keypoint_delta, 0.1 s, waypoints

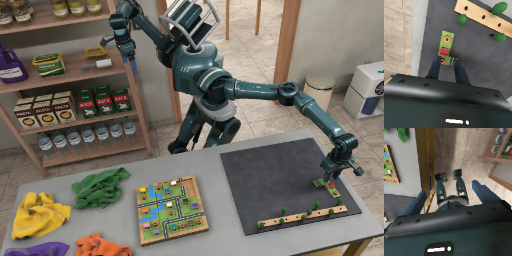R -339 685 1160, 0 100 0, -51 0 86, 110. L 497 1009 721, -1 100 1, -96 0 -28, 32. Base. Camera 1090, -5 69 72, 100 8 0

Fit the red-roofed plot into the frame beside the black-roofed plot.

R500500500 L513522499502501500502500499 B500500500
